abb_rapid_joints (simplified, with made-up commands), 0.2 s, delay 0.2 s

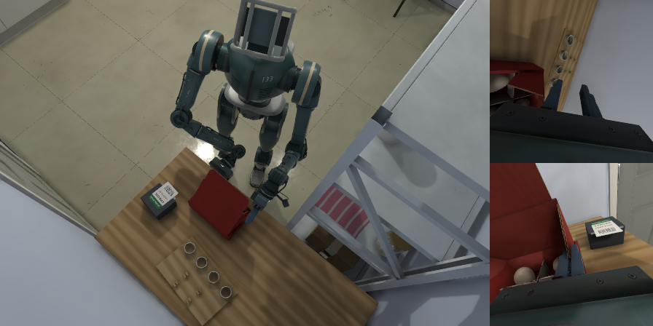R joints 46 10 -94 89 -32 -107 106, 498 -62 123, 90 -41 -14, -42 -91 -4, 2. L joints 32 8 -8 103 18 -79 89, 617 174 254, 77 -23 -59, 57 -16 80, 34. Torso joints 503. Base. Camera 984 169 1671, -38 -6 -92, -32 95 7
T_ROB_R: MoveAbsJ [45.5,10.5,-93.8,89.2,-32.3,-107.2,106.3], v10, fine, tool0;
T_ROB_R: g_MoveTo 2.5;
T_ROB_L: MoveAbsJ [32.0,8.2,-8.4,102.8,18.0,-79.4,88.6], v10, fine, tool0;
T_ROB_L: g_MoveTo 34.2;
Set_torso [503.0];
Set_base [0.0,0.0,0.0];

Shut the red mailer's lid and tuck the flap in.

T_ROB_R: MoveAbsJ [45.4,10.6,-93.5,89.0,-31.5,-106.7,106.1], v10, fine, tool0;
T_ROB_R: g_MoveTo 3.2;
T_ROB_L: MoveAbsJ [42.0,2.3,-16.5,102.9,15.6,-95.6,93.3], v300, fine, tool0;
T_ROB_L: g_MoveTo 48.2;
